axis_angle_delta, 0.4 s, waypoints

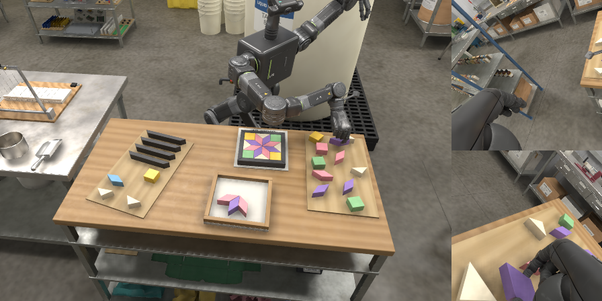R 542 -63 62, 0 0 -100, 90 -45 0, 17, tips 15 24 124, 15 68 125, 7 44 64, -10 41 57, -22 41 52. L 267 291 451, 0 0 -100, -100 0 0, 96, tips 15 12 123, 21 -106 124, 4 -106 125, -13 -107 122, -28 -104 102. Base. Camera 1071 -1229 1100, -54 48 -69, 67 74 -1

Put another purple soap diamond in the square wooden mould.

right position: -0.2 -7.8 4.2; rotation: 0.09 0.07 -0.99 3.2; gripper: 0.3; thumb: 0.1 1.2 -0.3; index: 0.1 -1.1 -0.3; middle: 0.0 0.1 -0.1; ring: -0.1 0.2 -0.2; little: 0.0 0.0 0.0
left position: -0.1 0.0 0.0
base: 0.0 0.0 0.0
